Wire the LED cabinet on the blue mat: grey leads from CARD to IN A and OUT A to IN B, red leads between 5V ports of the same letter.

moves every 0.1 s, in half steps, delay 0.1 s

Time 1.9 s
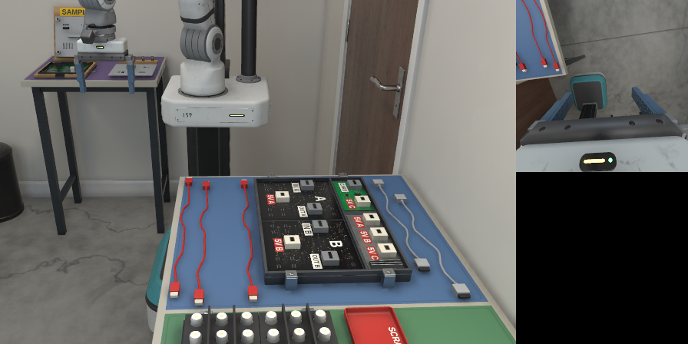C527 R405602561500600500400500498111e441494631

hold
B503500501
B511500505
B523500511
B533501519
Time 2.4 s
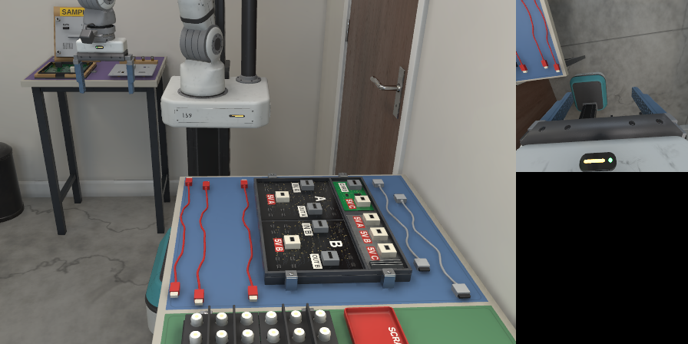C527 R405602558500600500400500498111e441494629

B540501525
B543501527
B544501528
R503500499 B541502528
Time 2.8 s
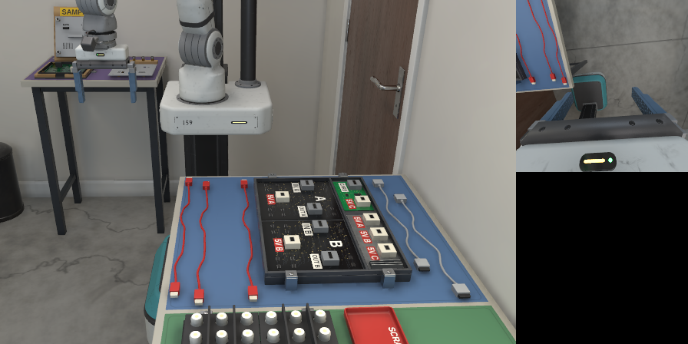C527 R411602540500600500400500493111e443494614

B534502525
B524502519
R497498503 B512503509
hold
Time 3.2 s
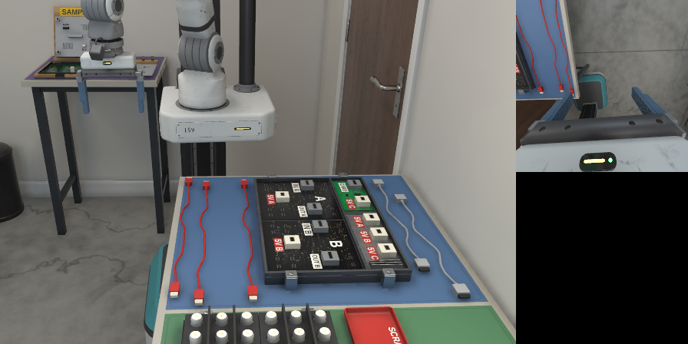C527 R418602524500600501401500488111e446494599

hold
hold
R501502498
hold
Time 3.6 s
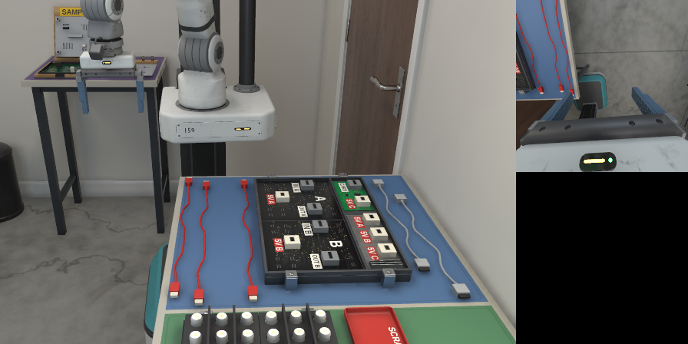C527 R418602524500600500401500488111e446494598

hold
hold
hold
R500502500 B500500500
R500512500e500512500
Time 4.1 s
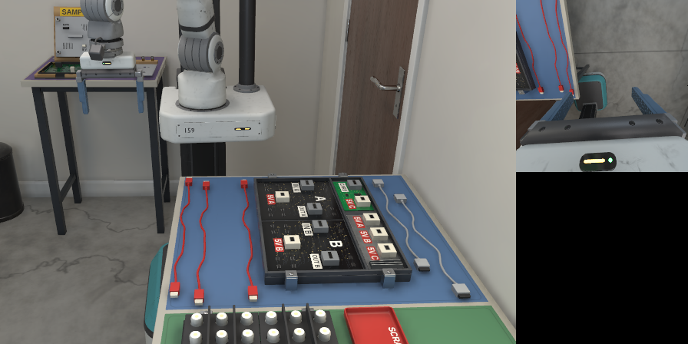C527 R418602525500600500401500488111e446494598

R500526500e500528500
R500542500e500542500
R500552500e499546497
R500554500e499546496
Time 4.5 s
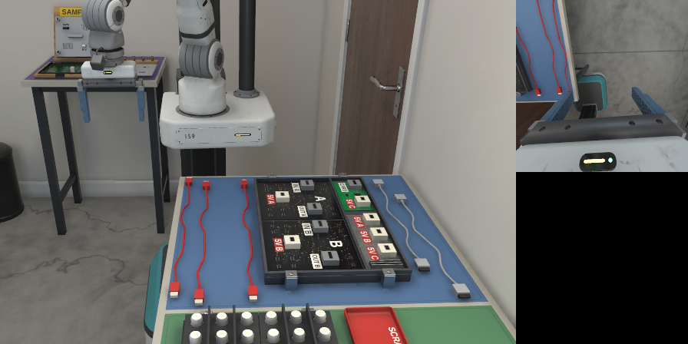C527 R418608525500600500401500488111e446499598

R500548500e499544497
R500544500e500544500
R499542502e501544503
R500544500e500544500
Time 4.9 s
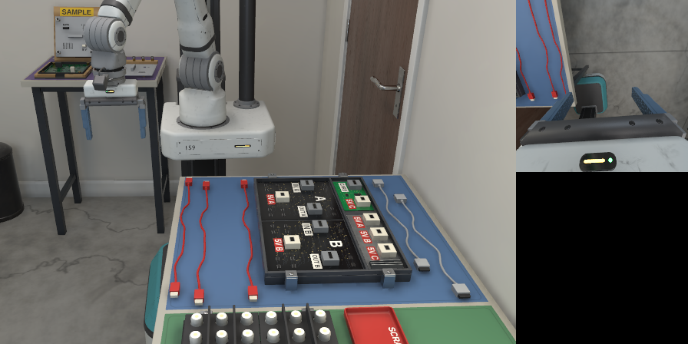C527 R418619524500600500401500488111e446508597

R500542500e500542500
R500540500e500542500
R500534500e501542504
R500524500e502536507
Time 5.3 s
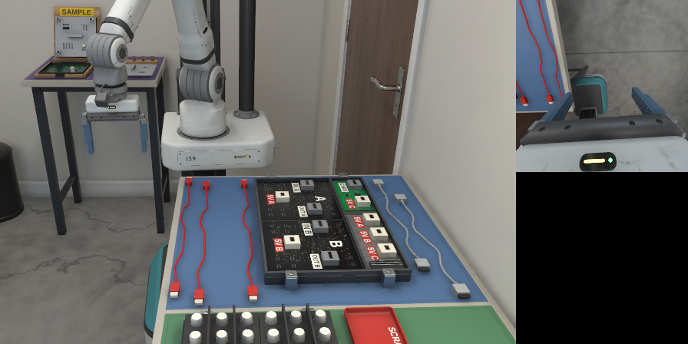C527 R418627525500600500401500487111e446517597

hold
hold
hold
hold
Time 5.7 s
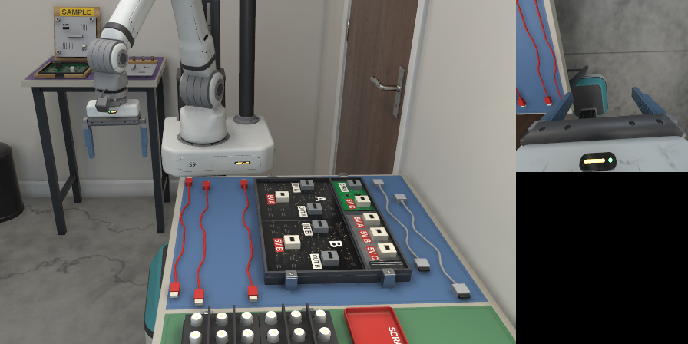C527 R418629524500600500401500488111e447521598

hold
R518502503500500500460
R541504509500500500460
R579506514504500499460
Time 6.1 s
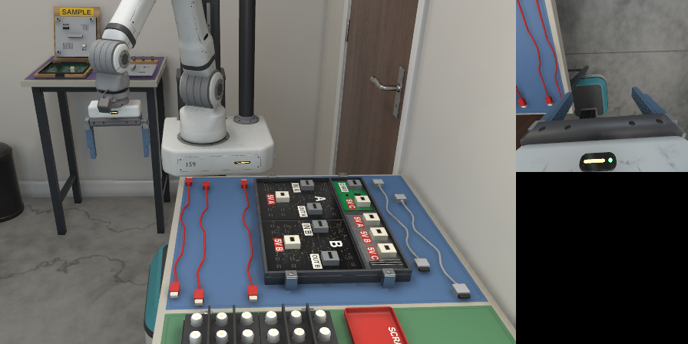C527 R420630525500600500401500488108e447521598

R609508519510500501460
R629510523518500502460
R635512523525500501460
R637512524529500501465
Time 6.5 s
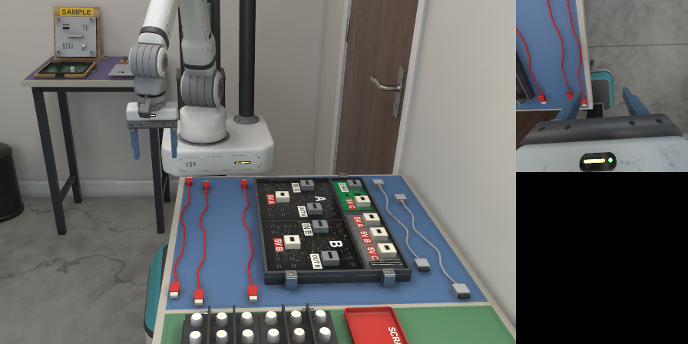C527 R443631529499600509401500488072e453520600

R637512524531500501500
R637512524529500501500
R637512524529500501500
R639512524529502501500
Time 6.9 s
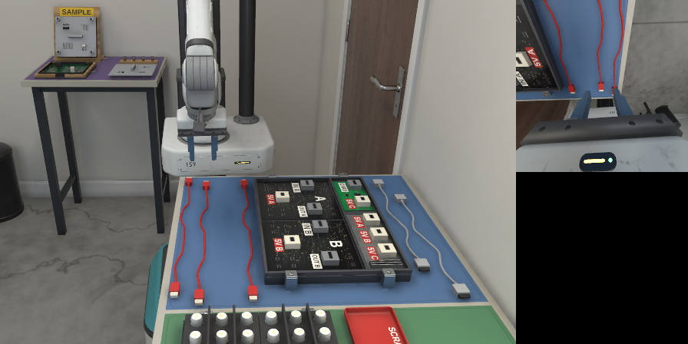C527 R470634533497596529401500488042e461522593

R639512524529502501500
R639514524527502500500
R639514524525502499500
R638514526525502501500
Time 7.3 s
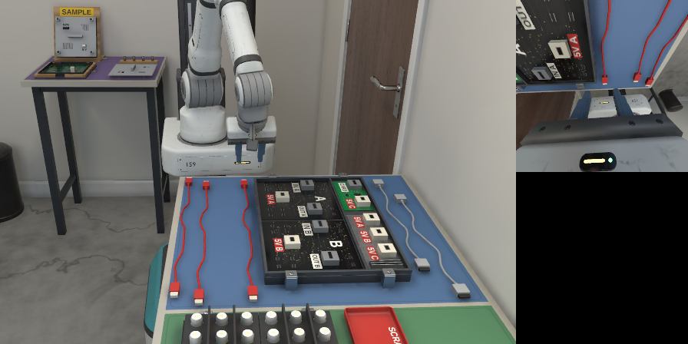C527 R498636538496588547401501489042e473528583

R638514526525502501500
R639516524525504501500
R639518524525504501500
R637518526525504501500
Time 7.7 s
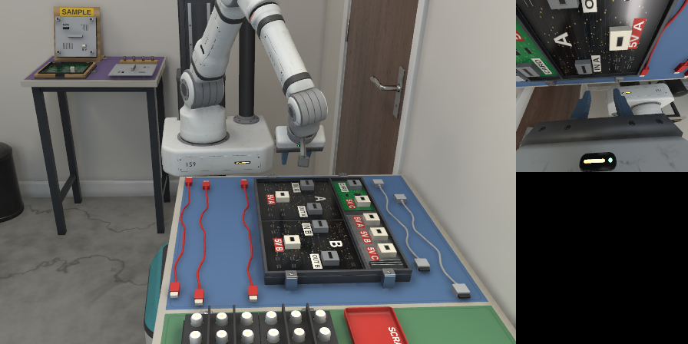C527 R526639543495579561400501491042e488537574

R637520526523504501500
R637522526523504501500
R637526526521504500500
R636530528516504501500
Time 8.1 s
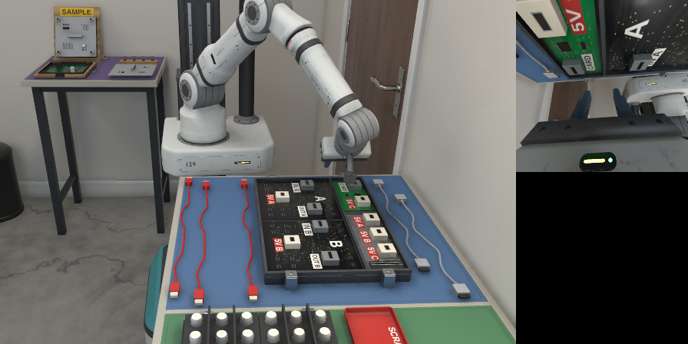C527 R554643549495568573400500493042e505551568

R629534530513504500500
R609540528
R583542522
R548532515
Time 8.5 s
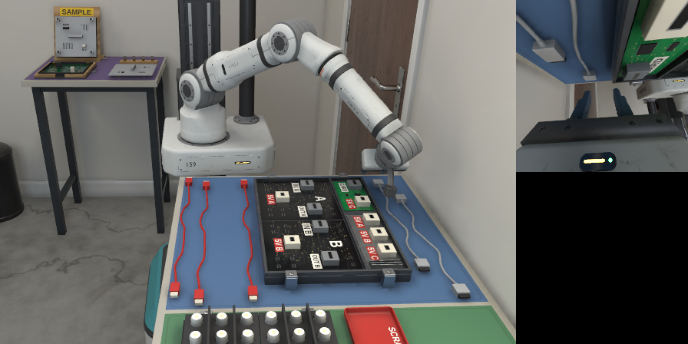C527 R578651554495563577400499494042e520568566

R520520508
R504510501
hold
hold
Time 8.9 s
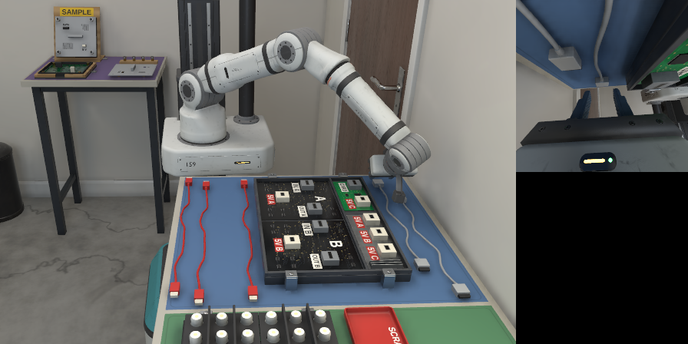C527 R582655556496563577400500495042e524573566

hold
R499508504500502500500
R498520508
R496528511501502503500
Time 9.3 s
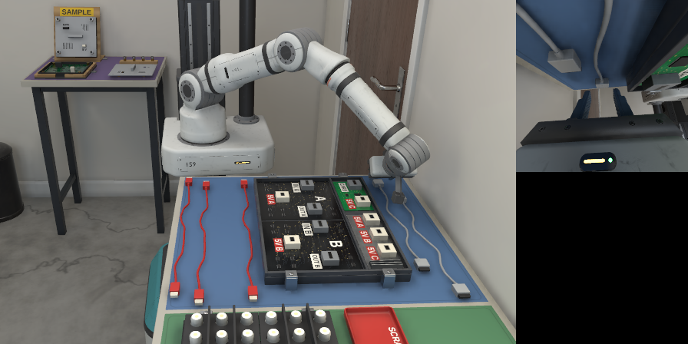C527 R582656556497563577400500496042e524573566

R499528510
R500522508
R500514506
hold
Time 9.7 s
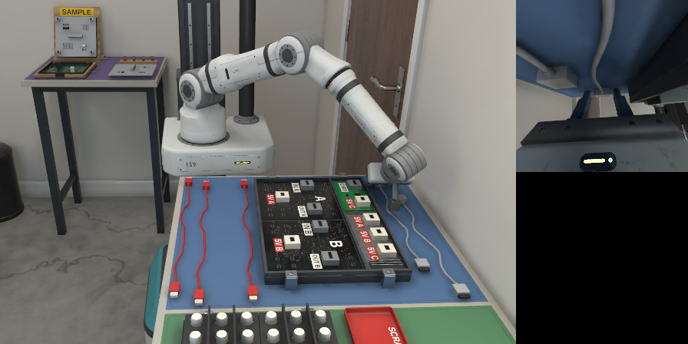C527 R582661558496563578400499496041e525575566

hold
R499506504500500500460
hold
hold
hold
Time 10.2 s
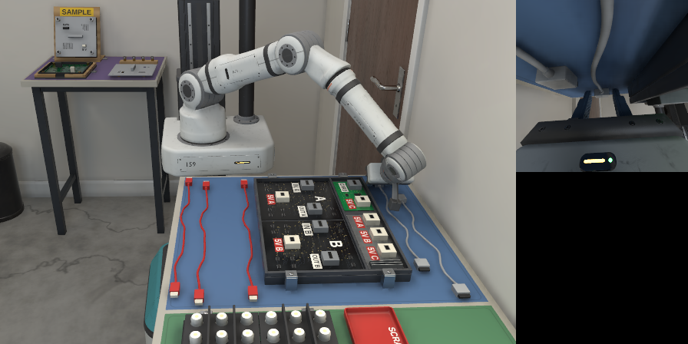C527 R582661558497563578400499496034e525575566

hold
R501506503
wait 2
R503488503
R503470503499500497500
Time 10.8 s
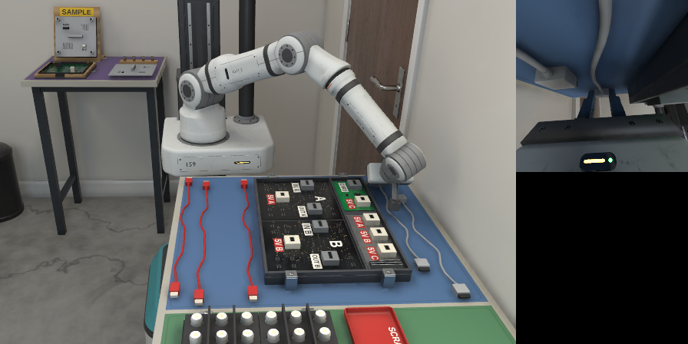C527 R581661558497563578400499496025e525575566

R507450504493492481500
R510444503488484465500
R516450503483478455500
R517458505482476450500
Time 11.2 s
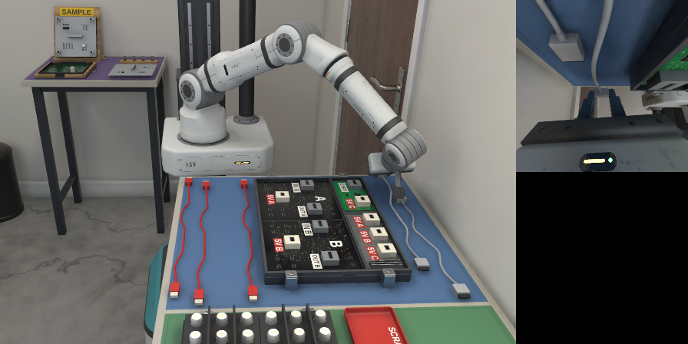C527 R583653559500566575401511491025e523567569

R519464508480476450500
R517466512478474451500
R514466517475474452500
R507466519473474454500
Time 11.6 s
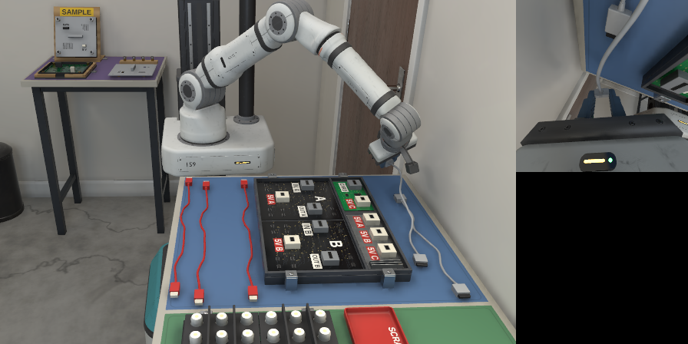C527 R587645560513574566414541470025e518556575

R495466517472474456500
R487468515472474456500
R477474506471474458500
R468480496469474459500
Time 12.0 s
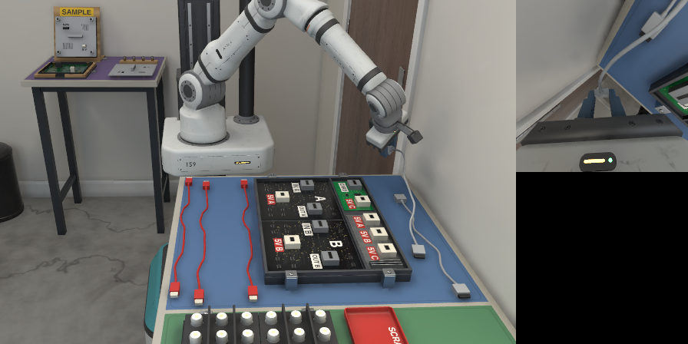C527 R586638564526580555438557447025e510543583

R465486485468474463500
R465490479467476465500
R466496475466478467500
R467500471465480466500
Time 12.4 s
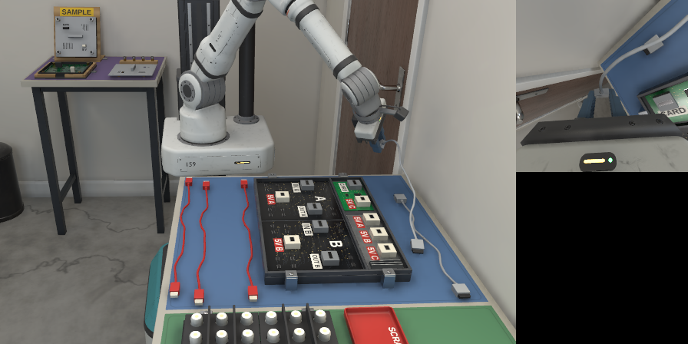C527 R580635561540581543465556425025e500534588

R468502469463480470500
R468504467462480474500
R466508467462482475500
R466510467458484479500
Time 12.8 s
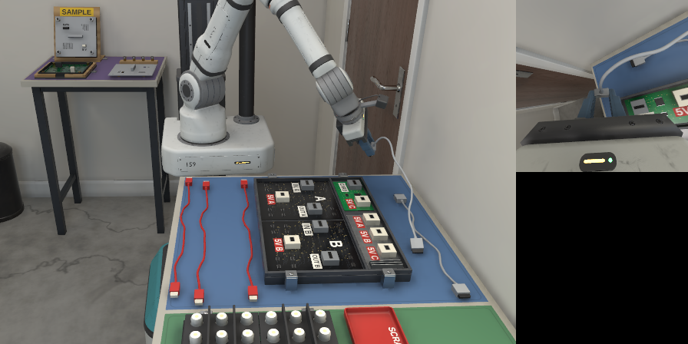C527 R573636555552580529488540409025e492530591

R467516465457486483500
R467520465457486489500
R469532465464488493500
R473540471471490497500
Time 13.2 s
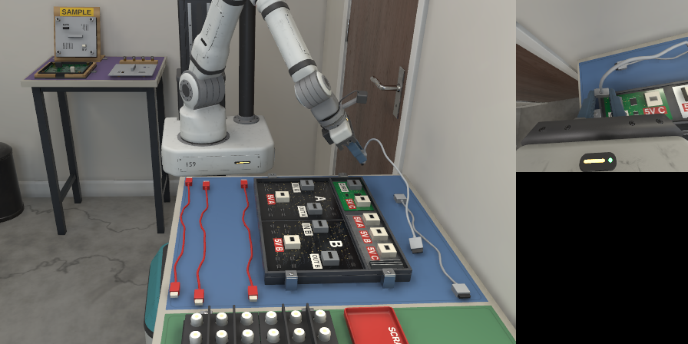C527 R566639548560579511502513401025e487527592

R483540480
R492530491
hold
R500504500498500499500
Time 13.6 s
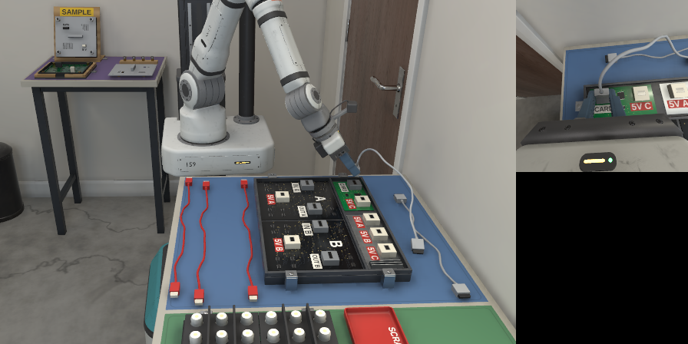C527 R562646544561579504506501400025e488529589

hold
R500500500500500500500
hold
hold
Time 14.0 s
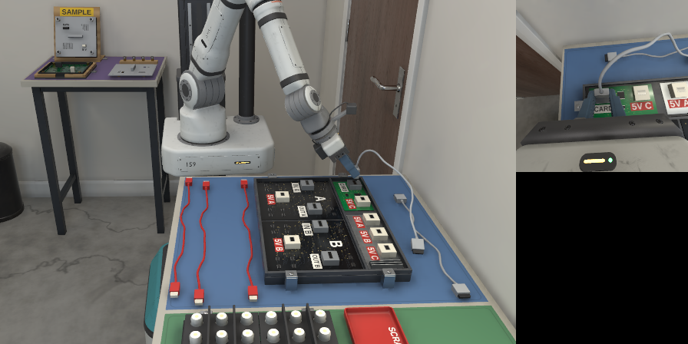C527 R562647544561579504506500400025e488529589

hold
R500504500
R499510502501500503500
R501512503
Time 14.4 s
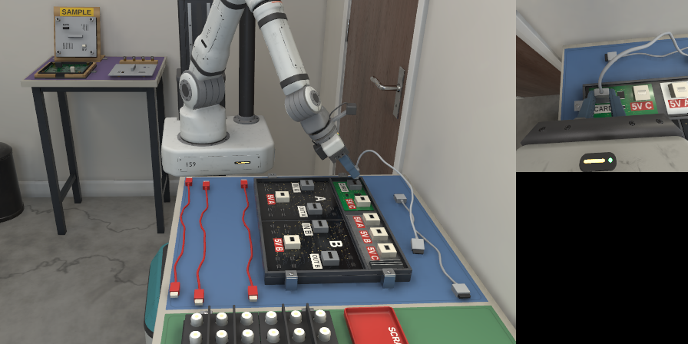C527 R562647544561579504506500400025e488529589

R502512501
R500512500
R498512499
R498514499
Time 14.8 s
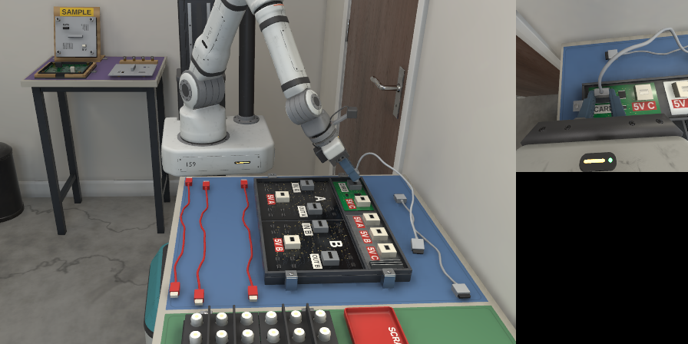C527 R562649544561579504506501400025e490530587

R498518499
R500522500
R500528500
R500530500
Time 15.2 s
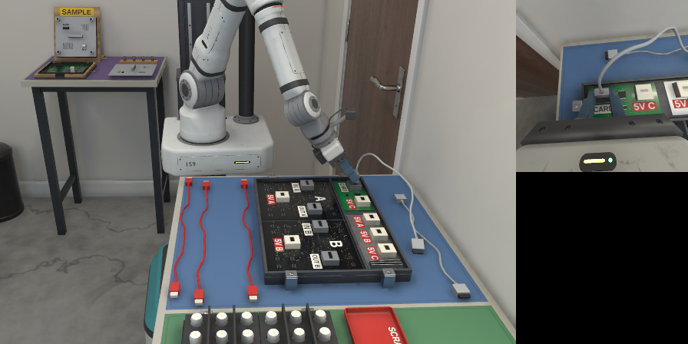C527 R562650544562579504507500400025e490531586

R500534500
R500532500
R501502498501500503500
R501502498501500504500
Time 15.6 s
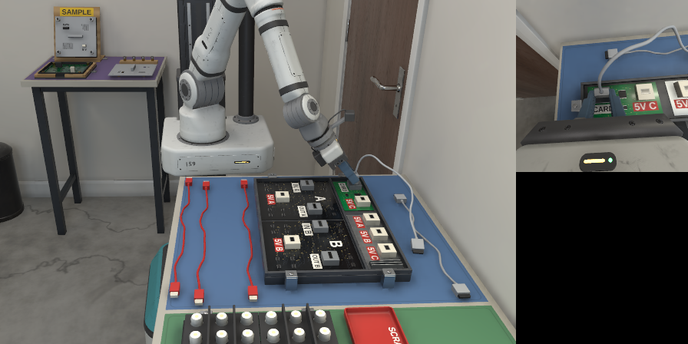C527 R562651544562578504507500400025e491532585

hold
hold
hold
hold
R500498500499500504500
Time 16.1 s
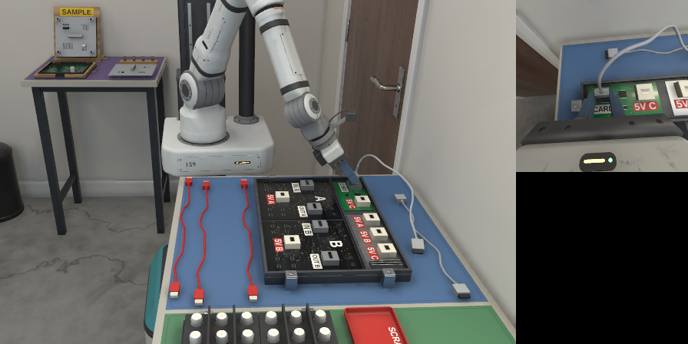C527 R562651544561579505507500400025e490531586

R500496500
hold
hold
hold
